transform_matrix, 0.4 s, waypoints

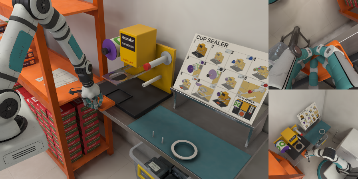R 502 212 846, 15 1 -99, 98 12 15, 9, tips 0 -9 145, 11 -3 147, 8 12 148, -8 12 148, -11 -3 147. Base. Camera 56 -771 1619, 50 68 -53, 81 -59 0
matrix: -0.123 0.980 0.155 0.502 0.992 0.124 0.007 0.212 -0.012 0.154 -0.988 0.846; gripper: 0.009; thumb: 0.000 -0.009 0.145; index: 0.011 -0.003 0.147; middle: 0.008 0.012 0.148; ring: -0.008 0.012 0.148; little: -0.011 -0.003 0.147
base: 0.000 0.000 0.000

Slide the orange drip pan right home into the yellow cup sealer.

matrix: -0.123 0.978 0.171 0.529 0.992 0.122 0.015 0.217 -0.006 0.171 -0.985 0.843; gripper: 0.000; thumb: 0.000 -0.007 0.144; index: 0.008 0.001 0.145; middle: 0.004 0.005 0.144; ring: -0.005 0.005 0.144; little: -0.008 0.002 0.144
